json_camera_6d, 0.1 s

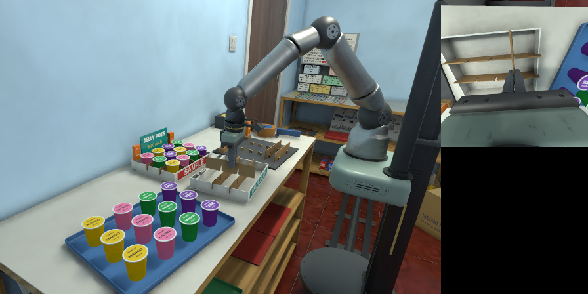R 41 56 985, -3 93 36, -40 31 -86, 2. Base. Camera 1262, 4 -93 -35
{"arm": {"position": [0.041, 0.056, 0.985], "rotation": [0.917, 0.170, -0.362, -0.398, 0.315, -0.862], "gripper": 0.002}, "base": [0.000, 0.000, 0.000]}

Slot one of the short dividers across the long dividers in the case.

{"arm": {"position": [0.041, 0.062, 0.987], "rotation": [0.917, 0.172, -0.360, -0.397, 0.309, -0.864], "gripper": 0.000}, "base": [0.000, 0.000, 0.000]}
